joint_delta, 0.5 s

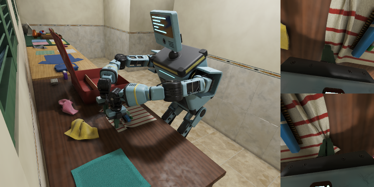R joints 126 11 -109 64 103 -77 -39, 614 -71 14, -1 0 -100, 100 1 -1, 3. L joints 128 14 -112 67 105 -75 -40, 613 98 14, -1 1 -100, -100 -1 1, 0. Torso joints 356. Base. Camera 956 843 654, -50 -74 -45, -85 53 6

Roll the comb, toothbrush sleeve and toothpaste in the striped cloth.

R499500500499500500499501 L480466513402504480443502 B500500500
